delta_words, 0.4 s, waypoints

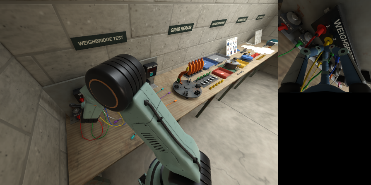R -363 510 447, -47 43 77, 63 -44 64, 2, tips 0 -9 147, 6 3 145, -8 7 146. Base. Camera 1567, 0 69 72, 100 0 0

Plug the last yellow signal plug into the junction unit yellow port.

R left 4 away 6 tipaway 0 close 2t500504498i499500500m503495498 B500500500
